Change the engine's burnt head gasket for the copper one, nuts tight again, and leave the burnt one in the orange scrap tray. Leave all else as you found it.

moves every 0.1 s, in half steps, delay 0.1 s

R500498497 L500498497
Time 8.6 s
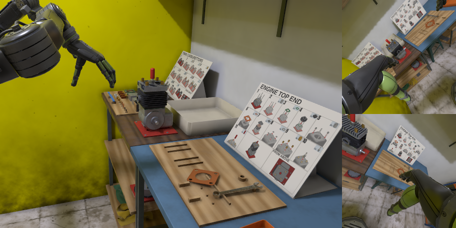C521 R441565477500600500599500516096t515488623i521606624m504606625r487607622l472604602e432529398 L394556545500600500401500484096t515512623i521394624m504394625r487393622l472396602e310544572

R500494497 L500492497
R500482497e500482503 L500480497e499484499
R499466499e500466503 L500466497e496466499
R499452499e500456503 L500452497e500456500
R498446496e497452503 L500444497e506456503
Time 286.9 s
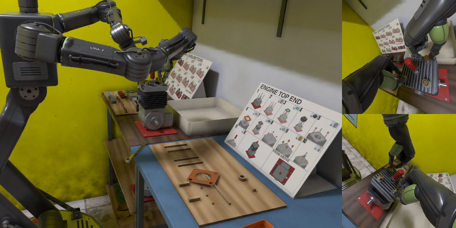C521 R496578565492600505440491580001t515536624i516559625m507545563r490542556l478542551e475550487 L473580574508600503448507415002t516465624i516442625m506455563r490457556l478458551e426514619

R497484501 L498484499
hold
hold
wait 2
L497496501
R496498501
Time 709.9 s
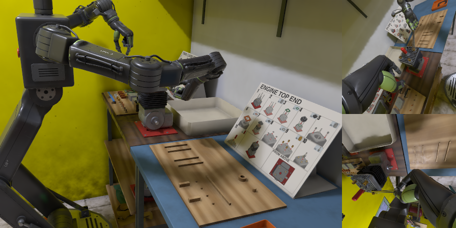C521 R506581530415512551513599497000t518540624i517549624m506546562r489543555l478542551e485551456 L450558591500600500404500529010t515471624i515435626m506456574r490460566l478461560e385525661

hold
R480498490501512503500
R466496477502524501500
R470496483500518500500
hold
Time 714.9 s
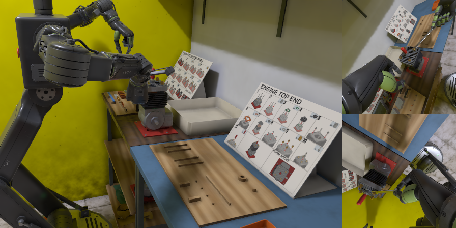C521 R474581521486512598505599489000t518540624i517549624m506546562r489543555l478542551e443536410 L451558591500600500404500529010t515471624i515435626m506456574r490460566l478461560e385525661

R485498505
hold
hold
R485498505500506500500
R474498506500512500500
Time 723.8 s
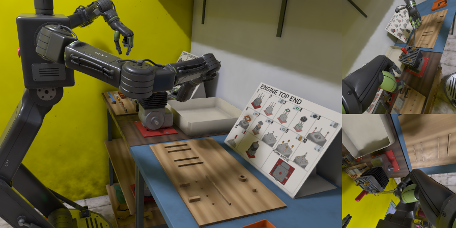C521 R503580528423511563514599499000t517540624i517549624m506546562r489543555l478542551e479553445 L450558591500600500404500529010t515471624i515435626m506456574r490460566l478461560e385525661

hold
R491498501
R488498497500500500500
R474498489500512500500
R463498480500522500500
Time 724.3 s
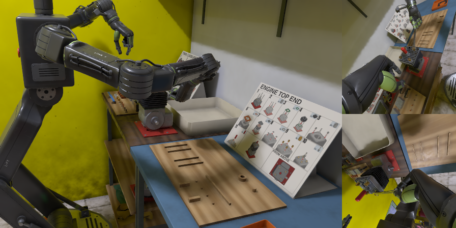C521 R503581528425511565514599499000t517540624i517549624m506546562r489543555l478542551e477553442 L451558591500600500404500529010t515471624i515435626m506456574r490460566l478461560e385525661

R466498484500516500500
hold
R489498500
hold
R489498500500500500500
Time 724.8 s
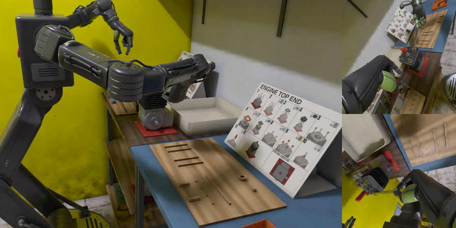C521 R499580526432511572514599497000t517540624i517549624m506546562r489543555l478542551e474552436 L451558591500600500404500529010t515471624i515435626m506456574r490460566l478461560e385525661

R473498491500512500500t507542472
R459498485500522500500
R463498489500516500500
R478498495
hold
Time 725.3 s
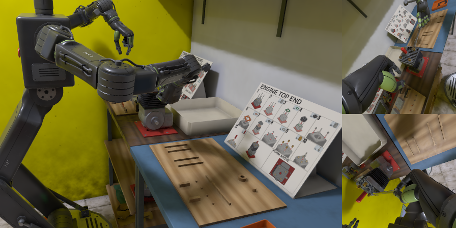C521 R495580524441511580513599496000t518540624i517549624m506546562r489543555l478542551e468550428 L451558591500600500404500529010t515471624i515435626m506456574r490460566l478461560e385525661

R490500502499498502500
R487498501499500502500
R470498494500512500500
R454498490500522500500
R460498492500516500500
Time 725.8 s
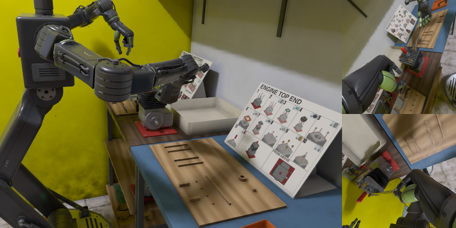C521 R493581523447511584513599495000t518540624i517549624m506546562r489543555l478542551e463548423 L451558591500600500404500529010t515471624i515435626m506456574r490460566l478461560e385525661

hold
hold
hold
R470498499499512502500
R453498493500524500500
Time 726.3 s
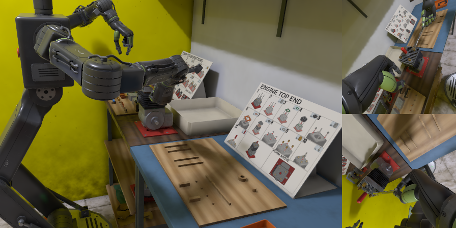C521 R491581522453511588512599494000t518540624i517549624m506546562r489543555l478542551e459546420 L451558591500600500404500529010t515471624i515435626m506456574r490460566l478461560e385525661

R457498495500516500500
R474498500
hold
hold
R469500502500512500500
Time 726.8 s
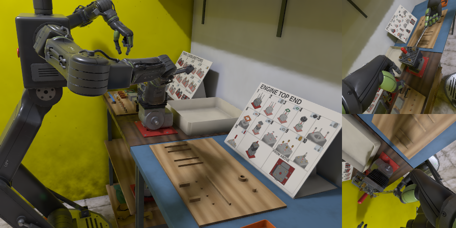C521 R486581521463511592511599493000t518540624i517549624m506546562r489543555l478542551e455544417 L451558591500600500404500529010t515471624i515435626m506456574r490460566l478461560e385525661

R451498499500524500500
R454496501501516503500
hold
hold
hold
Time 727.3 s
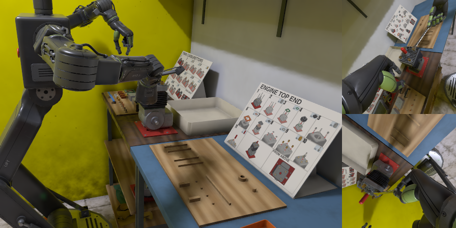C521 R482580520474510596510599492000t518540624i517549624m506546562r489543555l478542551e449540413 L451558591500600500404500529010t515471624i515435626m506456574r490460566l478461560e385525661

R474500505500506500500
R464500504500512500500
R467498506500508500500
hold
hold
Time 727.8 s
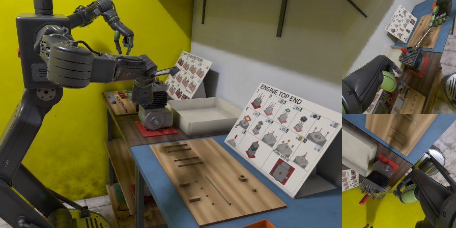C521 R479581520482510598510599491000t518540624i517549624m506546562r489543555l478542551e446537411 L451558591500600500404500529010t515471624i515435626m506456574r490460566l478461560e385525661

hold
R472500506499504502500
R463498506499512502500
R463498506t503540476i508463474
R466498508
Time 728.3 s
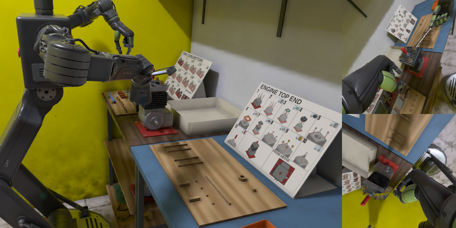C521 R479581520488511599509599490000t518540624i518549624m506546562r489543555l478542551e443536410 L451558591500600500404499529010t515471624i515435626m506456574r490460566l478461560e385525661

hold
hold
R482498508500488500500
R493500506500478500500
R502500505499478502500
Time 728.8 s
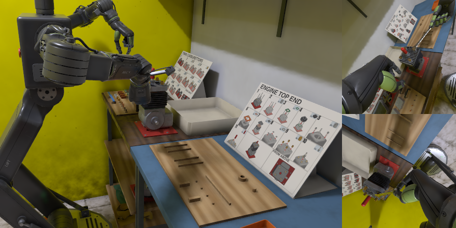C521 R479581520484511598510599491000t518540624i518549624m506546562r489543555l478542551e445537411 L451558591500600500404500529010t515471624i515435626m506456574r490460566l478461560e385525661

R508498506501480503500
R508498506502484501500
R508498506500490500500
R504498506500494500500
hold
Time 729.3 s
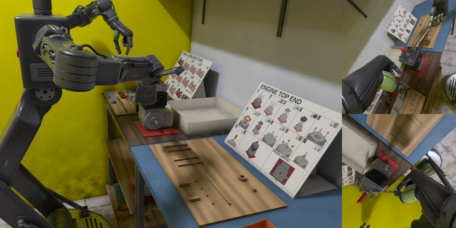C521 R481581520471511595510599492000t516539624i517549624m506546562r489543555l478542551e450541414 L450558591500600500404500529010t515471624i515435626m506456574r490460566l478461560e385525661

hold
hold
R502496494501498498500
R508494486
R513490479
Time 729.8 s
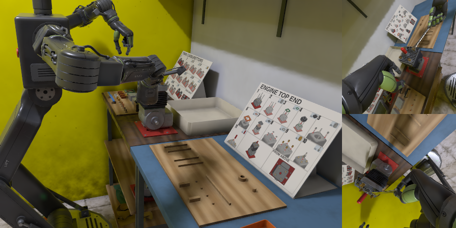C521 R482581519470511595510599492000t516539624i517549624m506546562r489543555l478542551e450540413 L451558591500600500404500529010t515471624i515435626m506456574r490460566l478461560e385525661

R518486477500498500500
R533488488500496500500t506540476
R549490503500496500500
R557494513500496500500
R558496517501496498500e545520532
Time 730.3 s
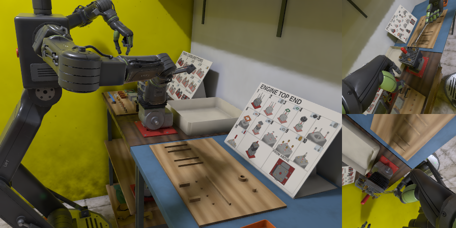C521 R492578517468511594511599492000t516539624i517549624m506546562r489543555l478542551e455544417 L450558591500600500404500529010t515471624i515435626m506456574r490460566l478461560e386525661

R547502524501496498500
R532504526500496500500
R515504517
hold
hold
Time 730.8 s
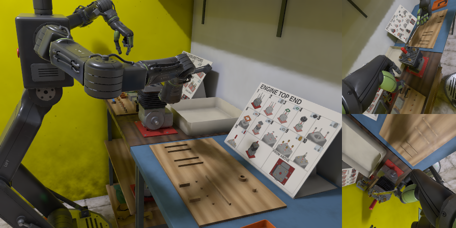C521 R502579522464511593511599492000t516539624i517549624m506546562r489543555l478542551e462547423 L451558591500600500404500529010t515471624i515435626m506456574r490460566l478461560e385525661

hold
hold
hold
hold
hold
R497498501500504500500
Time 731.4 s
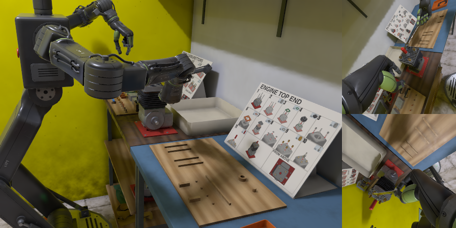C521 R502579522465511593511599492000t516539624i517549624m506546562r489543555l478542551e462547423 L451558591500600500404500529010t515471624i515435626m506456574r490460566l478461560e385525661

R497500501499508502500
R497502501499510502500
R497502503500508500500
R496502505
R495502507
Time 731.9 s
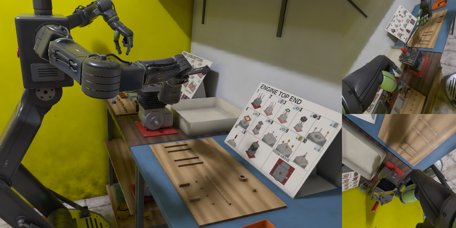C521 R502580522471511595510599491000t516539624i517549624m506546562r489543555l478542551e461547422 L451558591500600500404500529010t515471624i515435626m506456574r490460566l478461560e385525661

R495500507t507540476i508464475
R495498507
R496498505
R496498505
hold
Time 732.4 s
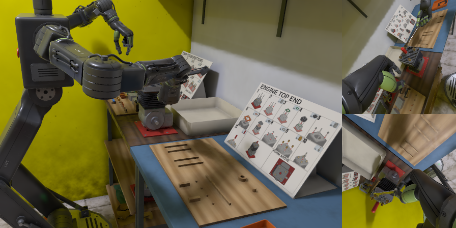C521 R501581524471511595509599491000t517539624i517549624m506546562r489543555l478542551e462547422 L451558591500600500404500529010t515471624i515435626m506456574r490460566l478461560e385525661

hold
hold
R506496502
R511496505500498500500
R517498507500492500500
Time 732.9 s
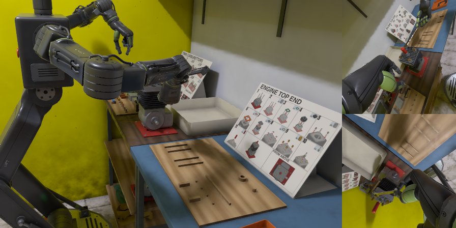C521 R503581524470511595510599491000t517539624i517549624m506546562r489543555l478542551e463548423 L451558591500600500404500529010t515471624i515435626m506456574r490460566l478461560e385525661

R520498508502488501500
R520498508502486501500
R518496508500484500500
R512496507501488498500
R504498506501494498500
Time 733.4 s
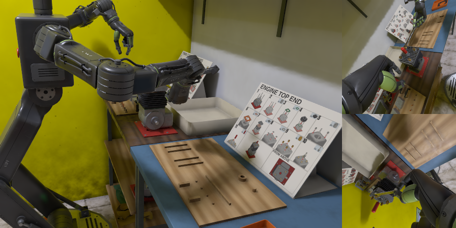C521 R508580526458511590511599493000t517539624i517549624m506546562r489543555l478542551e469550430 L451558591500600500404500529010t515471624i515435626m506456574r490460566l478461560e385525661

R498498504
R497496503500498500500
hold
R497498501
hold
hold
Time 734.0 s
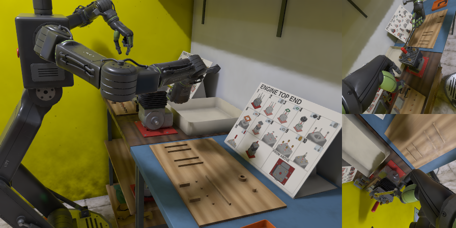C521 R508581527457511589511599493000t517539624i517549624m506546562r489543555l478542551e470551431 L451558591500600500404500529010t515471624i515435626m506456574r490460566l478461560e385525661

R495498502
R493498506
R492498508500498500500
R492498508
R493496506
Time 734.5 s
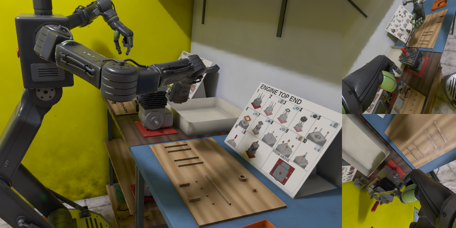C521 R507581528456511589511599493000t517539624i517549624m506546562r489543555l478542551e470551432 L451558591500600500404500529010t515471624i515435626m506456574r490460566l478461560e385525661

R494496504
hold
hold
hold
R488498502500506500500
R478498500500512500500
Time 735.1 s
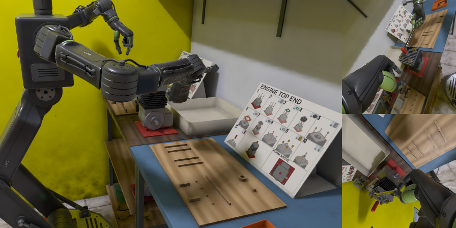C521 R507581528457511589511599493000t517539624i517549624m506546562r489543555l478542551e470551431 L451558591500600500404500529010t515471624i515435626m506456574r490460566l478461560e385525661

R465498496500520500500
R456496497502528501500
R449496498502530501500
R444498500500530500500
R442498504500530500500
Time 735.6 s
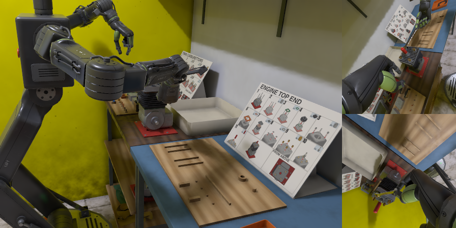C521 R499581527479511597509599491000t517539624i517549624m506546562r489543555l478542551e459546420 L451558591500600500404500529010t515471624i515435626m506456574r490460566l478461560e385525661

R443496507500530500500
R448496511502528501500t507541475i508465475
R452498512501524503500
R458498513501516503500
R464496513502510501500
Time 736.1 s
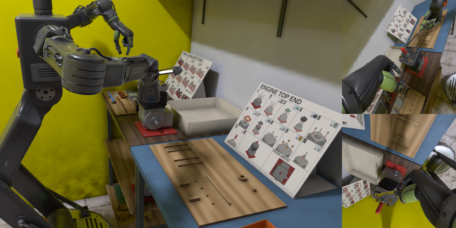C521 R488581527505511599505599489000t517539624i517548624m506546562r489543555l478542551e452542415 L451558591500600500404500529010t515471624i515435626m506456574r490460566l478461560e385525661

R469496513502506501500
R473496513
R480496511502500501500
R487496510
hold
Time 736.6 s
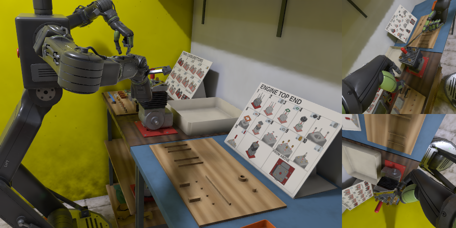C521 R484581528510511599504599489000t517539624i518548624m506546562r489543555l478542551e451541414 L451558591500600500404500529010t515471624i515435626m506456574r490460566l478461560e385525661

hold
R485496511
R479496513
hold
hold
R487496510
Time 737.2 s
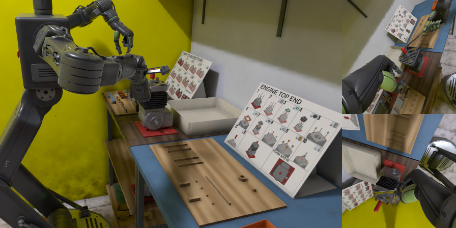C521 R483581529510511599504599489000t517539624i518548624m506546562r489543555l478542551e451541414 L451558591500600500404500529010t515471624i515435626m506456574r490460566l478461560e385525661

hold
R489496511501496503500
R485496511
R481496514
hold
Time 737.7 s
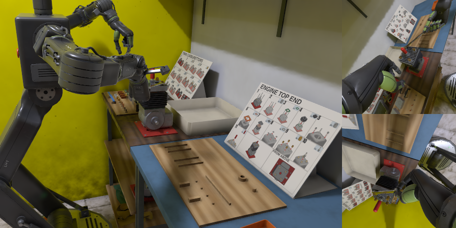C521 R482581529509511599503599488000t517539624i518548624m506546562r489543555l478542551e451542415 L451558591500600500404500529010t515471624i515435626m506456574r490460566l478461560e385525661

R486496512
hold
hold
R484496513502494501500
R479496515502492501500
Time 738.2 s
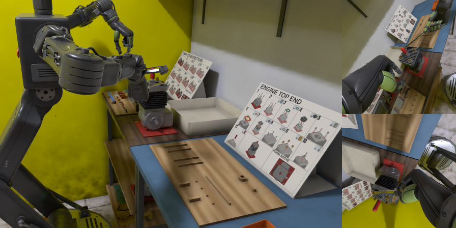C521 R481581529508511599503599488000t517539624i518548624m506546562r489543555l478542551e452542415 L451558591500600500404500529010t515471624i515435626m506456574r490460566l478461560e385525661

Rt509541474i508466476
R486496512502494501500
hold
hold
R483496515502496501500
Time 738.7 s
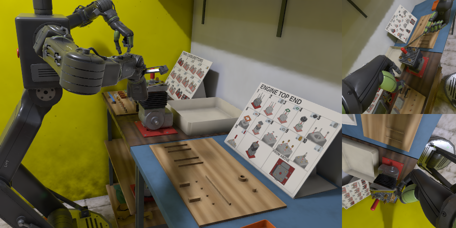C521 R480581530506511599503599488000t517539624i518548624m506546562r489543555l478542551e452542415 L451558591500600500404500529010t515471624i515435626m506456574r490460566l478461560e385525661

R480496518504494502500
R481496516
R486496514502496501500
hold
hold
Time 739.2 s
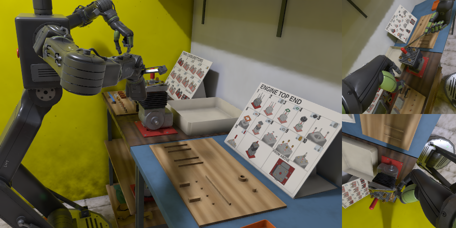C521 R478581530505511599502599489000t517538624i518548624m506546562r489543555l478542551e452542415 L451558591500600500404500529010t515471624i515435626m506456574r490460566l478461560e385525661

R485496515502494501500
R480496518
R482496517
hold
hold
R484496517503494503500
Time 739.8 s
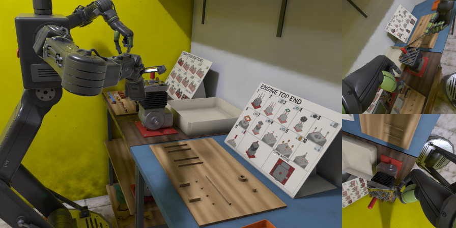C521 R477581531504511599502599489000t518538624i518548624m506546562r489543555l478542551e453543415 L451558591500600500404500529010t515471624i515435626m506456574r490460566l478461560e385525661

R481496520
R483496519502494501500t508542474i508467478
R487496516
hold
hold
